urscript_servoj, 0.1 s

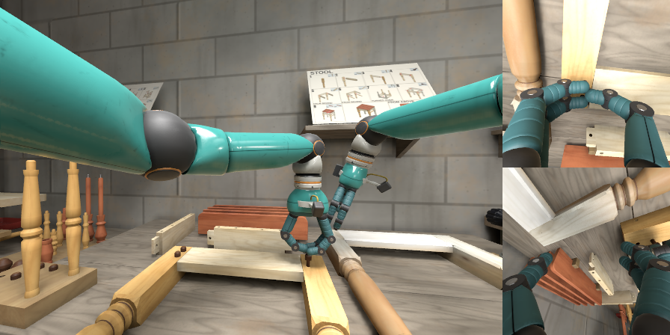R joints 111 41 -75 48 98 -68 -130, 731 -105 825, 23 28 -93, -93 36 -12, 98, tips 0 -58 145, 12 56 147, -12 57 147. L joints 103 19 -56 51 67 -94 -32, 615 -17 761, 0 0 -100, -13 99 0, 0, tips 0 7 129, 12 -4 130, -12 -5 130. Torso joints 364. Base. Head 12 0. Camera 181 19 958, 98 21 -1, 21 -98 0
servoj([1.9373, 0.7199, -1.3062, 0.8447, 1.7087, -1.1823, -2.2763]) # right
rq_move(58) # right
set_thumb([0.000, -0.058, 0.145]) # right
set_index([0.012, 0.056, 0.147]) # right
set_middle([-0.012, 0.057, 0.147]) # right
servoj([1.8041, 0.3266, -0.9721, 0.8876, 1.1673, -1.6430, -0.5627]) # left
rq_move(255) # left
set_thumb([0.000, 0.007, 0.129]) # left
set_index([0.012, -0.004, 0.130]) # left
set_middle([-0.012, -0.005, 0.130]) # left
set_torso([0.364])
set_base([0.000, 0.000, 0.0000])
set_head([0.2111, 0.0078])

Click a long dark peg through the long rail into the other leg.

rq_move(56) # right
set_thumb([0.000, -0.059, 0.145]) # right
set_index([0.012, 0.057, 0.147]) # right
set_thumb([0.000, -0.007, 0.119]) # left
set_index([0.012, 0.008, 0.122]) # left
set_middle([-0.012, 0.007, 0.123]) # left
